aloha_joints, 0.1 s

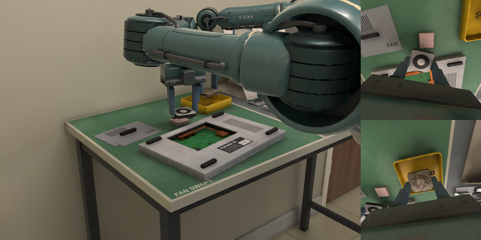R joints 91 24 -95 59 -87 86 -145, 598 -181 62, 0 0 -100, 0 -100 0, 54. L joints 92 7 -97 68 94 -84 36, 524 -3 60, 1 -1 -100, -41 -91 0, 54. Torso joints 364. Base. Camera -198 721 425, 66 -65 -36, -71 -71 -2
[1.599, 0.128, -1.692, 1.194, 1.637, -1.464, 0.636, 0.50, 1.580, 0.418, -1.661, 1.031, -1.517, 1.499, -2.531, 0.50, 0.364, 0.000, 0.000, 0.000]

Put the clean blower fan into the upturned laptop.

[1.617, 0.227, -1.703, 1.399, 1.638, -1.454, 0.880, 0.45, 1.598, 0.418, -1.695, 1.034, -1.489, 1.485, -2.530, 0.45, 0.364, 0.000, 0.000, 0.000]
